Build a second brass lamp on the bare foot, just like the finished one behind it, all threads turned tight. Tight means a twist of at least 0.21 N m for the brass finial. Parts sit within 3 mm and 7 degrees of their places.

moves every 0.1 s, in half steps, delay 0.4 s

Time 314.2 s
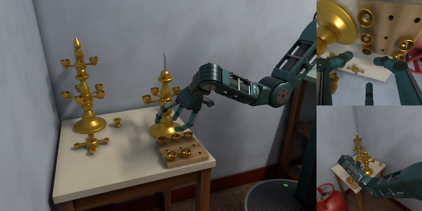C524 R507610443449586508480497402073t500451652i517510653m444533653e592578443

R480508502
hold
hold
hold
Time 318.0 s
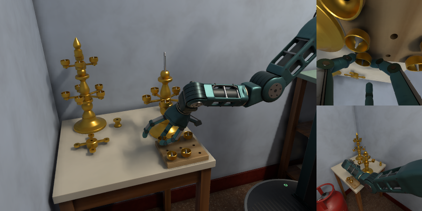C524 R497623443446584502477487404060t500460652i508505652m444533653e588575444

R502478494
R508476486
R526466478502498502500
R544456475
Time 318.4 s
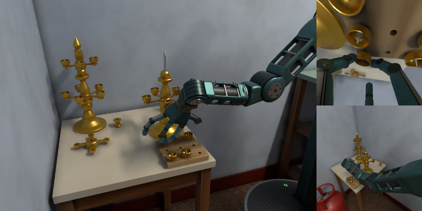C524 R497619443446584502477487404060t500460652i508505652m444533653e587574444

R558438491502494500500
R562422515502488500500
R561412541504480500500
R555414559504474500500
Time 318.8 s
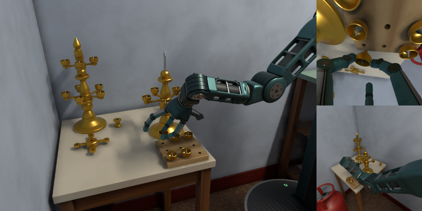C524 R502612439445583502478488403060t500460652i508505652m444533653e591577442

R543418575502466500500
R533428584502458500500
R525448586504456502500
R521472578504460502500
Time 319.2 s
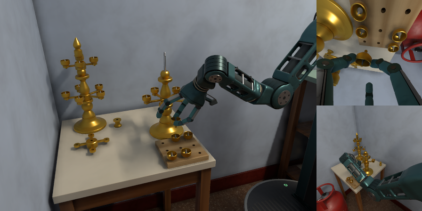C524 R513598444445583498488489401060t500460652i508505652m444533653e597583446

R517490560502470500500
R511498540502482500500
R506502520502492500500
hold
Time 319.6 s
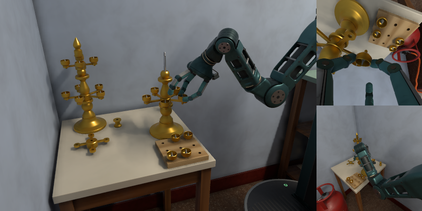C524 R520584462447583482519491402060t500460652i508505652m444533653e597585458

R500500500500500500500
hold
hold
R500506500500500496500
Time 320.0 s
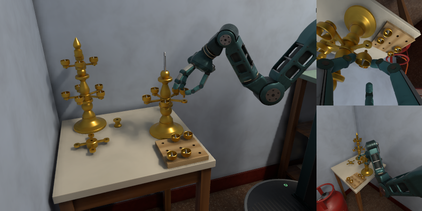C524 R522584467449583478528492404060t500460652i508505652m444533653e598586462

R502514502500500494500
R502516502
R500516500
R500512500
R500510500
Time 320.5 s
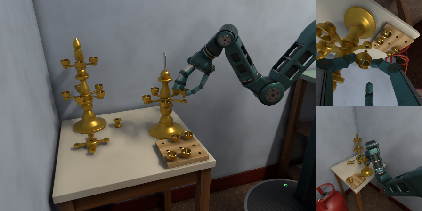C524 R522586467451584478528491404060t500460652i508505652m444533653e598586462

R500506500
hold
hold
R500508500
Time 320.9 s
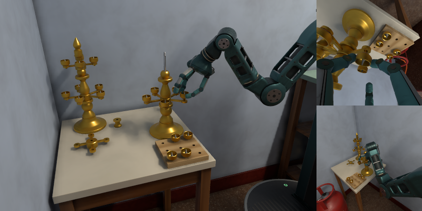C524 R522588467451584478528491404060t500460652i508505652m444533653e600587462

R502516500
hold
R500504500
hold
hold
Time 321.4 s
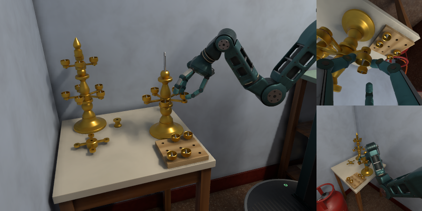C524 R522590467451584478528491404060t500460652i508505652m444533653e601588462

Rt500489500i506503500m508495500
Rt500481501
Rt500481500i506503500
Rt500480499i506503500
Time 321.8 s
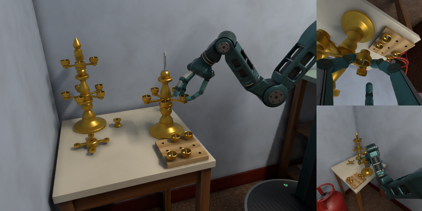C524 R522591467451584478528491404060t500460652i508505652m444533653e601588462

Ri506504501
Rt500493500
Rt500496501
Rt500497501
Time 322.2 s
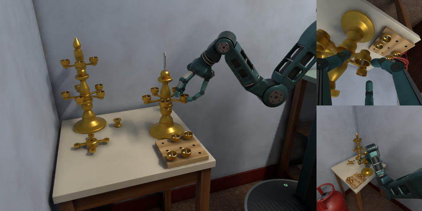C524 R522591467451584478528491404071t500441652i513508652m451528653e601588462

Rt500496501
Rt500495500
Rt500494500
hold
R500496500
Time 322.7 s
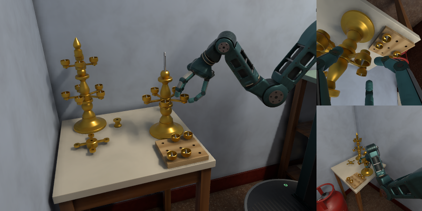C524 R522591467451584478528491404084t500427653i519511653m451528653e601588462

R500482500
R500468498502502500500
R498468496506508500500
R494474490510518502500
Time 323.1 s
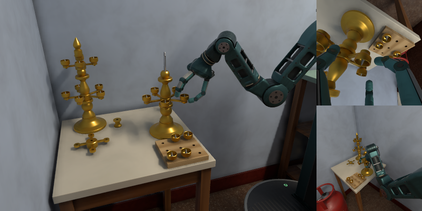C524 R522591467451584478528491404087t500422653i519511653m451528653e601588462

R488470476520528506500
R487464462530534510500
R485460450542528515500
R481460448550516515500
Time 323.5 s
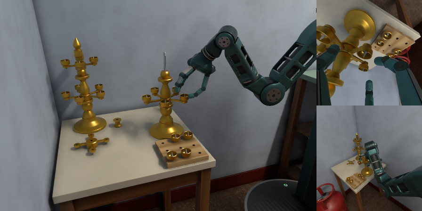C524 R521584466449585487519497402087t500422653i519511653m451528653e597585460

R475462450554500511500
R467470457554486503500
R452484467548476493500
R438498481536470483500
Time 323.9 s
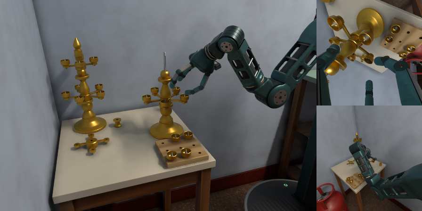C524 R518576457441578521502528404087t500422653i519511653m451528653e596582446

R432512501514470476500
R434520517498472474500
R450518521490480478500
R468514516490486484500
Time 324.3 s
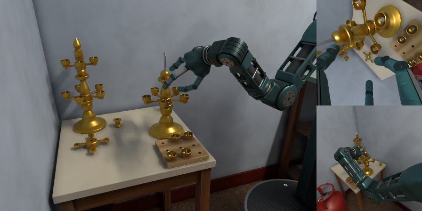C524 R509573452441573534518553417087t500422653i519511653m451528653e594579439

R484506508
R496502502496498498500
hold
hold
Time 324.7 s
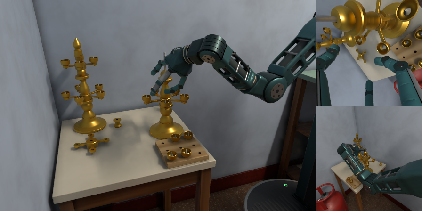C524 R498577454449583524538547420087t500422653i519511653m451528653e587574443

hold
R500500502
R500500502
R500500502
hold
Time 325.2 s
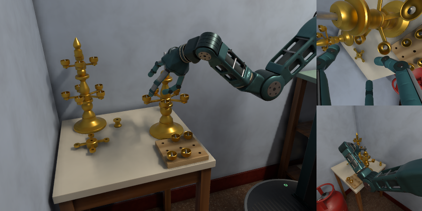C524 R498577455450584522540545420087t500422653i519511653m451528653e586573444

hold
B503500500
B513500500
B527500500
B541500500
R490508498 B552500501
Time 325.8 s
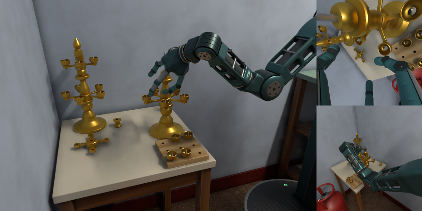C524 R497577455450584522539545420087t500422653i519511653m451528653e586573444

B560500501
B564500501
B565500500
B561500500
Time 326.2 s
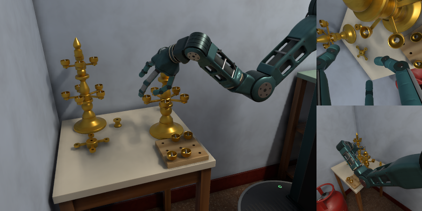C524 R483577451450584522539545420087t500422653i519511653m451528653e571573439

B554500501
B544500501
B532500500
B518500500
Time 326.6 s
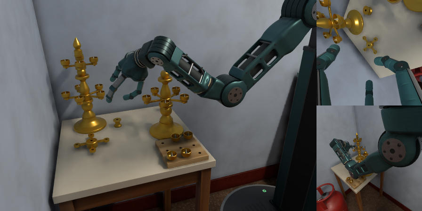C524 R455577442450584522540545420087t500422653i519511653m451528653e546573432

hold
hold
hold
hold
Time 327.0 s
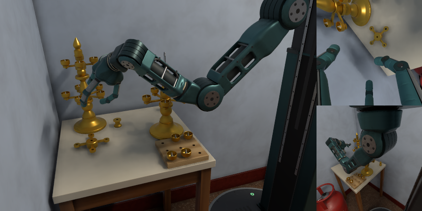C524 R443578438450584522540545420087t500422653i519511653m451528653e532573428

hold
R492518506504500498500
R488534514508498498500
R480560524512496496500
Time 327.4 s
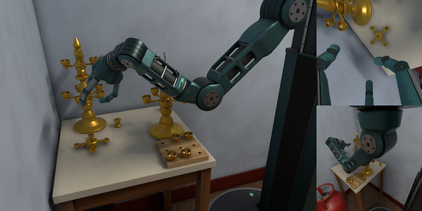C524 R444577439450584522540545420087t500422653i519511653m451528653e533573428

R473580532516492496500
R469594537518490496500
R469600539516488496500
R469598539514486496500
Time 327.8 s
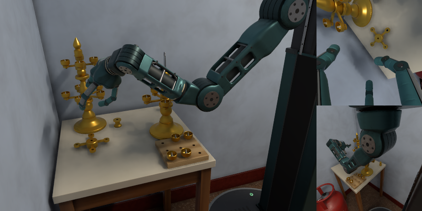C524 R442583441451583525542548423087t500422653i519511653m451528653e533575429

R473596542512484496500
R475584542506484498500
R477568538500488500500
R481546528496492502500
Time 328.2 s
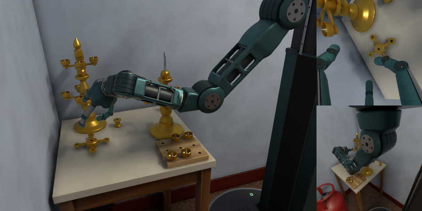C524 R435604449452582531549555433087t500422653i519511653m451528653e535578433

R488530518496494502500
R494514510
hold
hold
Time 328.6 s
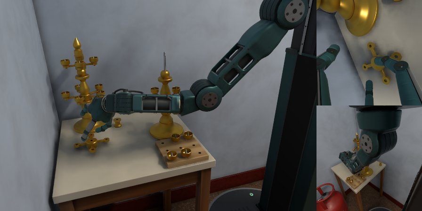C524 R431618457450582528556555438087t500422653i519511653m451528653e535578438

hold
hold
hold
R502500498
hold
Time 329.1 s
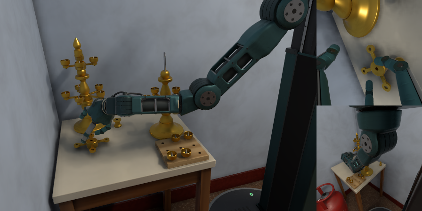C524 R430620458449582527556555438087t500422653i519511653m451528653e535578439

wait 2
R500516502
R502532504498500498500
R502536504
R502526502
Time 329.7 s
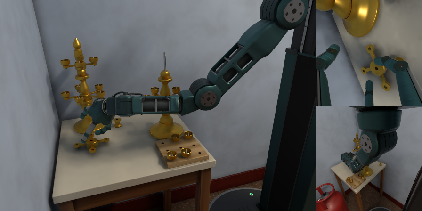C524 R430620458449582527556555438087t500422653i519511653m451528653e535578439

R502514500
hold
hold
hold
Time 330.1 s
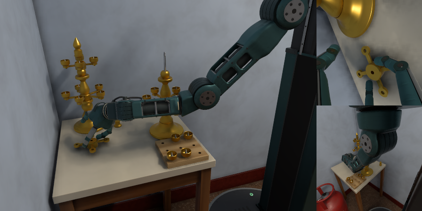C524 R430627458450582526557554438087t500422653i519511653m451528653e534577439

Ri493496501m513492500
hold
Ri492495500
Ri490494497m510494499
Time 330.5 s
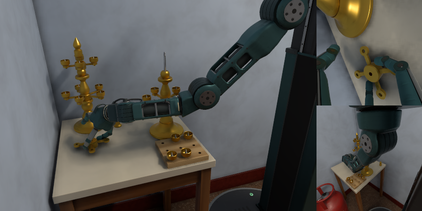C524 R431627458450582526557554438087t500422653i519511653m451528653e534577439

Ri488493496m514492498
Ri489494495m515491497
hold
Rm515491497
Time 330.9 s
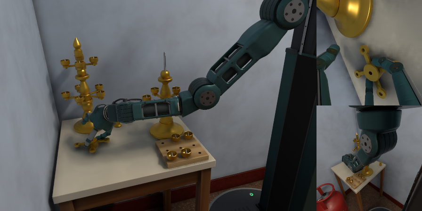C524 R431627458450582526557554438077t500422653i513508654m460523653e534577439

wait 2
R498492500
R498486500
R500480500
R502482500
R502486500
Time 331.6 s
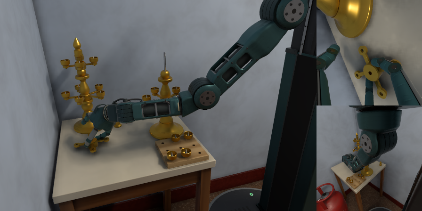C524 R431627458450582526557554438076t500422653i512507655m460523653e534577439

hold
hold
hold
R496480486
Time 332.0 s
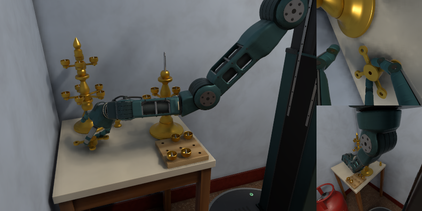C524 R431624458450582526557554438076t500422653i512507655m461523653e535578440

R491456472
R487420458500500502500
R489398454500502500500
R493380460500504500500
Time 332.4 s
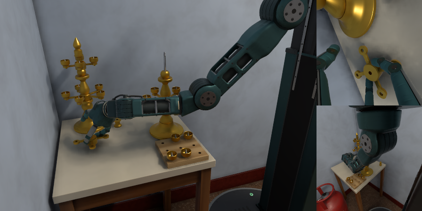C524 R430623458450583526557554438076t500422653i512507655m461523653e535578439

R501372470500508500500
R510370482500510500500
R520372488498510500500
R532374495500510500500
